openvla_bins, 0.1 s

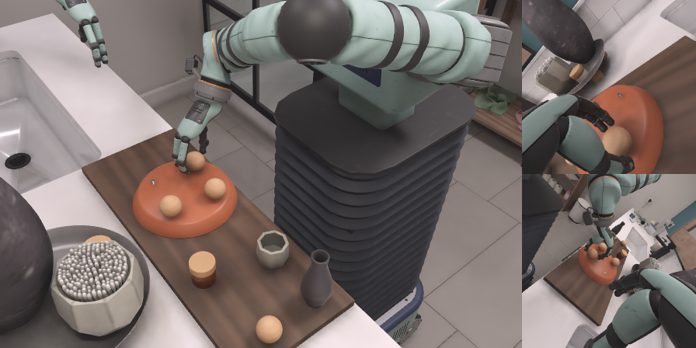R -321 -239 995, -1 74 68, 55 57 -61, 81, tips 13 -10 103, 18 89 104, 3 90 105. L -124 -30 963, -1 73 68, 51 -58 64, 45, tips 13 -11 105, 18 -69 105, 3 -70 105. Base. Camera 696, 0 -74 -68

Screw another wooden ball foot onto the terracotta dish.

128 128 128 128 128 128 255 128 128 128 128 128 128 128 128 128 128 128 128 128 126 127 107 128 122 127 128 132 128 128 131 128 128 128 128
